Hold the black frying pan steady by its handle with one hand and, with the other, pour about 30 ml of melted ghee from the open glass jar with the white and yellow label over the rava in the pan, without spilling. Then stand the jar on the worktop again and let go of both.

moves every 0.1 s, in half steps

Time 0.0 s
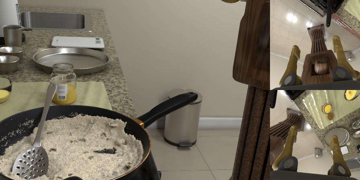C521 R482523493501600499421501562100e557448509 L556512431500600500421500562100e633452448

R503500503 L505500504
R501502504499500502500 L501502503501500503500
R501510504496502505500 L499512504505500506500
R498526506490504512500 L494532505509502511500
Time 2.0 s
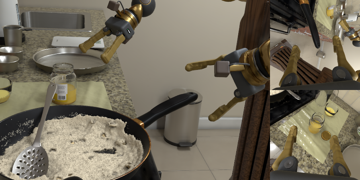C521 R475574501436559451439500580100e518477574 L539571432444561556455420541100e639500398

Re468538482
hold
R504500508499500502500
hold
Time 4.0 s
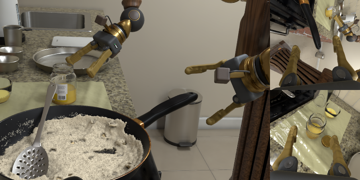C521 R464583495434557451440500580100e510487568 L538572432442558557457419539100e639504396

R445542466
R451538470
R458534472
R470524480
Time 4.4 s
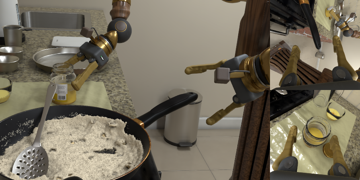C521 R456590489434557451440500580100e505496563 L538572432442558557457419539100e639504396

R481516488
R490506497
hold
hold
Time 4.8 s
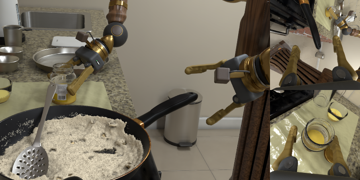C521 R454592487435557451440500580100e503498561 L538572432442558557457419539100e639504396

R500494506500500500460
R500494506500500500460
R500494506500500500460
R500496508500500500460
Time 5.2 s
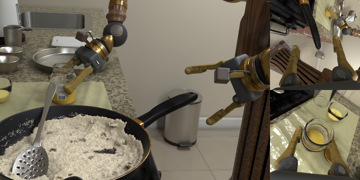C521 R454592487435557451440500580074e503498561 L538572432442558557457419539100e639504396

R501496509500500500460
R502496507502500501490
R502496507502500501490
R500496506502500501490
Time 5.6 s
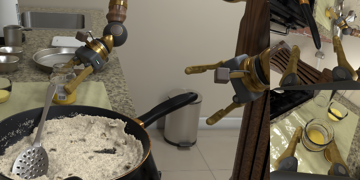C521 R454592487435558451440500580074e503498561 L538572432442558557457419539100e639504396

hold
hold
hold
hold
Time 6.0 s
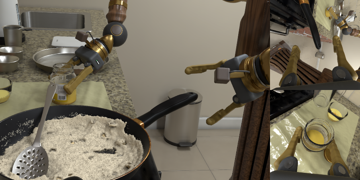C521 R454592487435558451440500580074e503498561 L538572432442558557457419539100e639504396

R500490506
R500484506
R500476506
R500470506499500502500
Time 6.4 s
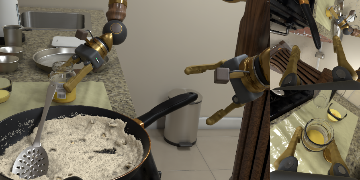C521 R454590487435558451440500580074e504497561 L538572432442558557457419539100e639504396

R502470507
R502472507
R502480507
hold
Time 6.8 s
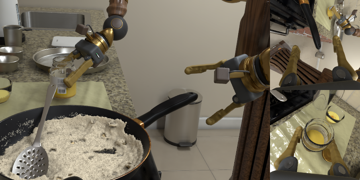C521 R454587487435557451440500580074e505494561 L538572432442558557457419539100e639504396

hold
hold
hold
hold
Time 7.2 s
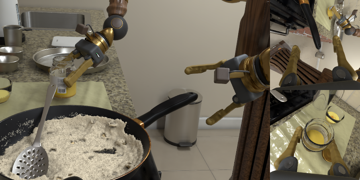C521 R454587487435557451440500580074e505494561 L538572432442558557457419539100e639504396

R502492507
hold
hold
hold
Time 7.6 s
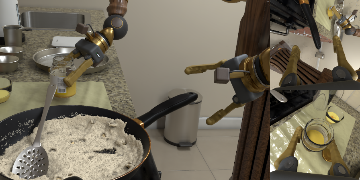C521 R454587487435557451440500580074e505494561 L538572432442558557457419539100e639504396

hold
R502482507 L500500508
R501468509e499486475 L496504513
R502438507e510460476 L487512521
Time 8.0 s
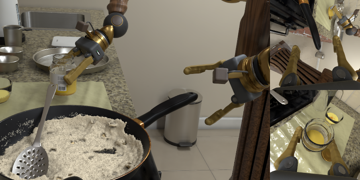C521 R454584487435557450440500580074e505492562 L538573433442558557457419539100e639504397

R502412507e520438477 L478520529
R502388501e530418470 L470528537
R505380491500498500500e537412461 L465532539
R511394470498494499500 L466532542
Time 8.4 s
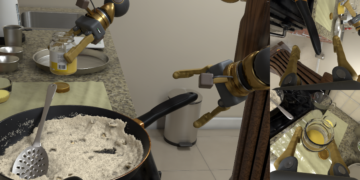C521 R454568486435557450439500579074e512480563 L532578439442558557457419539100e633507399

R519418445498490499500 L467530538
R527450414496484499500 L473528533
R532476389494480498500 L477524528
R538494371492478498500 L483518522
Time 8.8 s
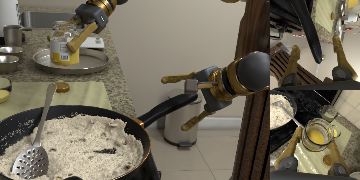C521 R458560471441557443432503574074e515473555 L527583444442558557457419539100e627512402

R541500366492476498500 L490510518500500500460
R542502364492474498500 L497504510500500500460
R542502364492474498500 L502500507500500500460
R542502364492474498500 L503498505500500500460
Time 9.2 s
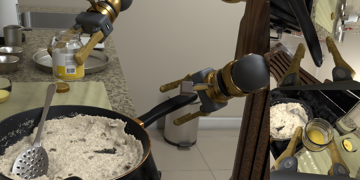C521 R464561447450555433423506563074e511476541 L526584445442558557457419539055e625513404

R542502364491474495500 L503498503500500500460
R544502365490474497500 L503498503499500502460
R543502367492474498500 L503498503499500502468
R543502367492476498500
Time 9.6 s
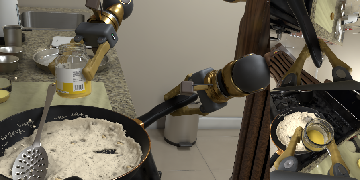C521 R471562424462553425415511551074e509482527 L526584445442557557457418539019e625514404

R541502368493476496500
R540500376491478495500
R536500390488482490500
R531500413486490483500
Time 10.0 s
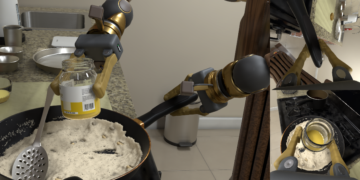C521 R477563403474551418410517540074e509490514 L526584445441557558458418538018e625514403

R523498440482498476500
R515498465480506469500
R509496484478512464500
R507496492477516459500
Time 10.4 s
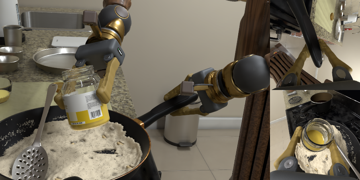C521 R480564396480546414416537540074e507499512 L526584445441557558458418538018e625514403

R506496495477516459500
R506498494477516459500
R508498494479516460500
R508498494478516457500
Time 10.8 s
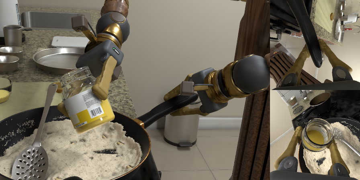C521 R481564394481539410432561541074e504508515 L526584445441557558458418538018e625514403

R510496495478516457500
R508498496478514462500
R508498496481512467500
R507498498487510475500
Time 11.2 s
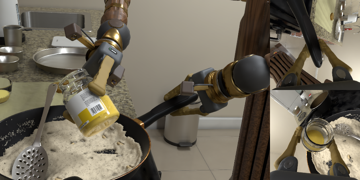C521 R481564392482533407451579537074e502518518 L526584445441557558458418538018e625514403

R506496500491506482500
hold
hold
R503496503
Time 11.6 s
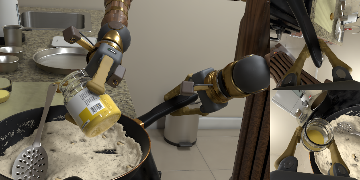C521 R482564392482531407456582536074e502521518 L526584445441557558458418538018e625514403

hold
hold
hold
hold
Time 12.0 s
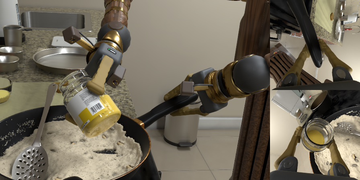C521 R482564392482531407456582536074e502521518 L526584445441557558458418538018e625514403

R505496504
hold
hold
hold
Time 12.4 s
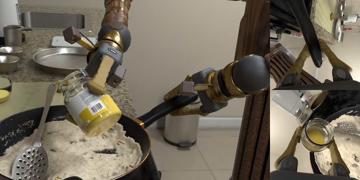C521 R482564392482531407456582536074e502521518 L526584445441557558458418538018e625514403

R504496501495502494500
R504496501493502489500
R504496499486504479500
R503492499479506473500
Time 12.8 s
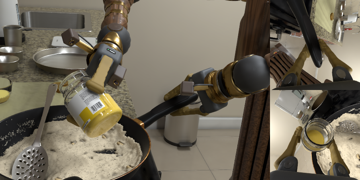C521 R482564391483528406463587532074e502524519 L526584445441557558458418538018e625514403

R503492499475508465500
R501490498474510463500
R503490499473510460500
R503490499473510460500
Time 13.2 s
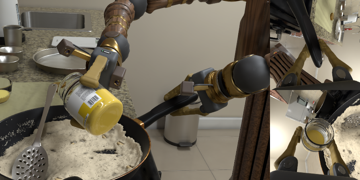C521 R482563390483518403484597520074e503536520 L526584445441557558458418538018e625514403

R503488499470508461500
R500484500468506463500
R499478502465506464500
R496472505465504464500
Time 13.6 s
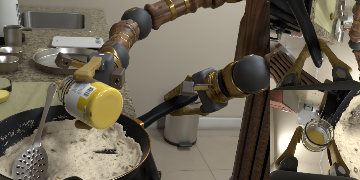C521 R482561389482504402506600503074e508551521 L526584445441557558458418538018e625514403

R496468507463504465500
R495468509462502467500
R495470509464502468500
R495472511466502467500
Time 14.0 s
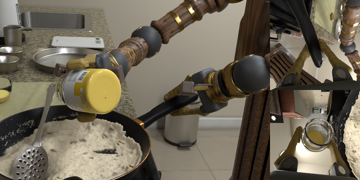C521 R480556390480488403525595483074e516563519 L526584445441557558458418538018e625514403

R495476511471500466500
R497482510475498465500
R497484510478496464500
R499484510480496464500
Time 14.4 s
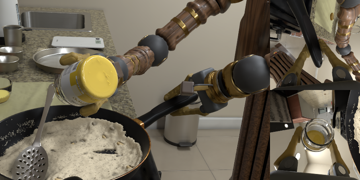C521 R479554391478478405544585470074e521569517 L526584445441557558458418538018e625514403

R499486510480494464500
R499486510482494465500
R499486510482494465500
R499488510482494465500
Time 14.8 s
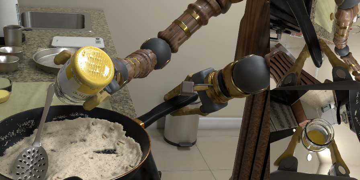C521 R478552392476473407561570464074e523571516 L526584445441557558458418538018e625514403

R501488509482494469500e499482468
R497488510484496476500e497480470
R497488510490500491500e494478471
R505496506499502504500e497480470
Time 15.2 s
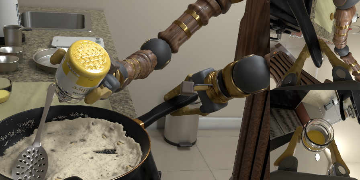C521 R477551393475469408570560460074e523571516 L526584445441557558458418538018e625514403

R507496504502506513500e499480470
R507498504505506518500
R507498504506508521500
R505498504506508521500
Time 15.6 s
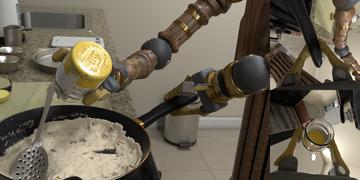C521 R478551393474469409561568460074e523571516 L526584445441557558458418538018e625514403

R506496502506508521500
R506496502506506521500
R505496504506506521500
R503494505504508520500
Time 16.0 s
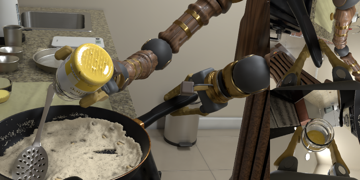C521 R478551393475469408551577460074e524571516 L526584445441557558458418538018e625514403

R505496506505506518500
R503496505502506513500e494480471
R498490508499504502500
R500492506496500492500
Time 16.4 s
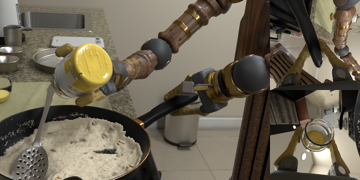C521 R477551393474469409544580460074e523571516 L526584445441557558458418538018e625514403

R510500501496494484500
R510500501493492481500
R508498502494492479500
R507498504494492479500
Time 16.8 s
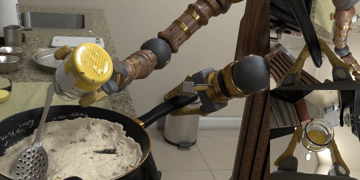C521 R477551393474469409554574459074e523571516 L526584445441557558458418538018e625514403

R507498504494492477500e489472476
R507498504494492477500e487470475
R507496504494492477500e487470475
R507496504494494479500e487472473
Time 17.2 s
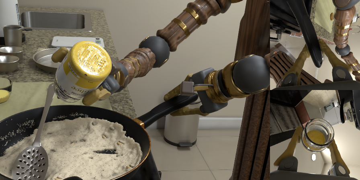C521 R477551393474469408564565460074e522570517 L526584445441557558458418538018e625514403

R508496502494494479500
R508496502495494484500
R508496502498498493500
R509498505501500503500
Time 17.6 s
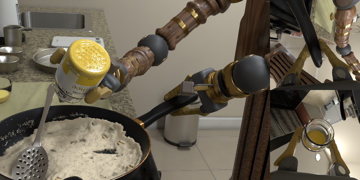C521 R477551393474469409570559460074e521569517 L526584445441557558458418538018e625514403

R509498505503504511500e494476473
R509498505505506516500e492476472
R508498502504508520500e492474470
R507498504506508521500
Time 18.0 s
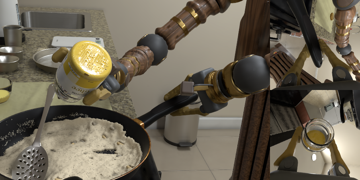C521 R478551393474469409562567459074e520569517 L526584445441557558458418538018e625514403

R507498504506508521500
R507496504506506521500
R510496503506506521500
R510496503504506520500e492476470
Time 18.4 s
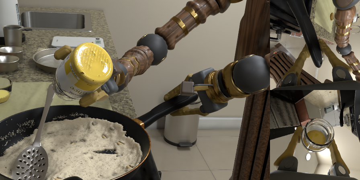C521 R478551393474469408552576460074e520568517 L526584445441557558458418538018e625514403

R508498502505506518500e494476473
R507498504504506514500e492476472
R507496504
R509496505499500497500
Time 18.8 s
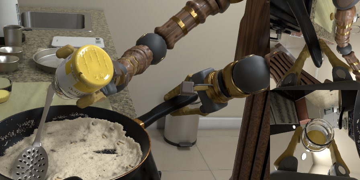C521 R477551393474469409544580460074e520568517 L526584445441557558458418538018e625514403

R510496503497496489500
R510496503495494482500
R507496504494494479500
R509498505493492477500
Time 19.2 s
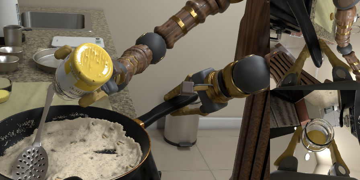C521 R477551393474469409552575460074e519568518 L526584445441557558458418538018e625514403

R509498505493492477500
R510496503494492477500
R507496504494492477500
R509496505494492477500
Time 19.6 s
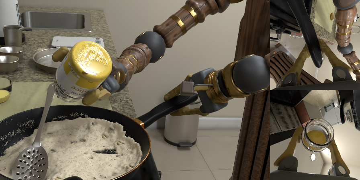C521 R478551393474469408564566460074e519567518 L526584445441557558458418538018e625514403

R509498505494494477500
R509498505494494479500
R510498503495496484500
R510496503495496488500
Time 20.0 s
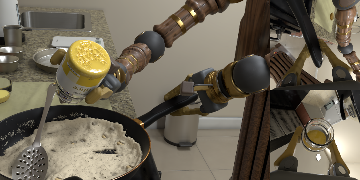C521 R478551393474469409571558460074e518567518 L526584445441557558458418538018e625514403

hold
hold
hold
hold
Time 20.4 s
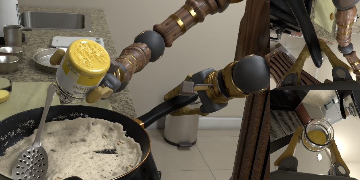C521 R478551393474469409573556460074e518566518 L526584445441557558458418538018e625514403

hold
hold
R509498505
hold
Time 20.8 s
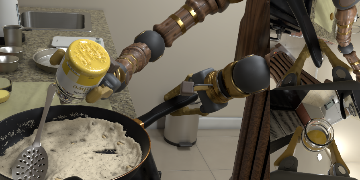C521 R478551393474469409573556460074e518566518 L526584445441557558458418538018e625514403

hold
hold
hold
hold
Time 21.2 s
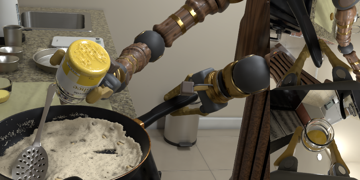C521 R478551393474469409573556460074e518566518 L526584445441557558458418538018e625514403

R507496504500500500500
R507496504501502504500
R507496504503504509500
R510498503504506514500
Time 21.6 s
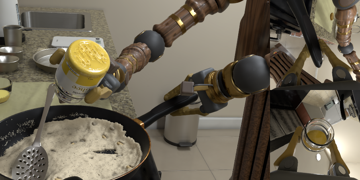C521 R477551393474469409570559460074e518566518 L526584445441557558458418538018e625514403

R510498503505506516500
R510498503507506519500
R509496505506508521500
R509496505506508521500
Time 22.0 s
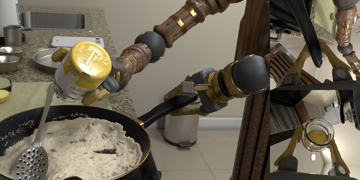C521 R477551393474469409561568460074e519567518 L526584445441557558458418538018e625514403

R509498505506508521500e496478472
R509498505504506520500
R509496505504506516500
R509496505503504511500
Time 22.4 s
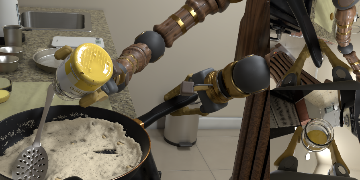C521 R478551393474469409551576459074e518567518 L526584445441557558458418538018e625514403

R509496505500500500500
R510498503499498491500
R507498504496494484500
R507498504496494480500
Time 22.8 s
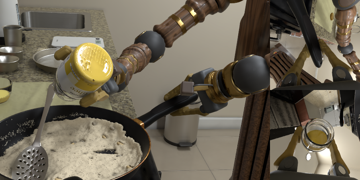C521 R478551393474469408555573460074e518567518 L526584445441557558458418538018e625514403

R507496504494494477500
R509496505493494477500
R510496503493492477500
R510496503493492477500
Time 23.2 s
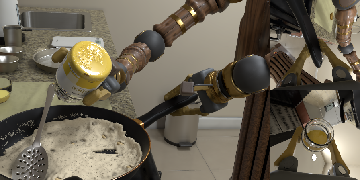C521 R478551393474469409565564460074e518566518 L526584445441557558458418538018e625514403

R509496505494492477500
R509496505494492479500
R509496505495494482500
R509496505496496486500
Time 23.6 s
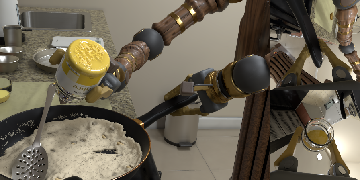C521 R477551393474469409573555461074e517565518 L526584445441557558458418538018e625514403

R509498505500500494500
R509498505501502504500
R510498503502504513500
R510496503505506518500
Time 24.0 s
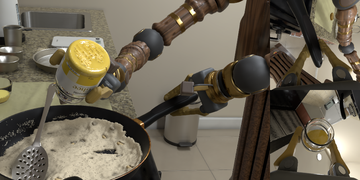C521 R478551393474468409571558460074e517565518 L526584445441557558458418538018e625514403

R509496505507508519500
R509498505507508519500
R509498505506508521500
R510496503504506520500
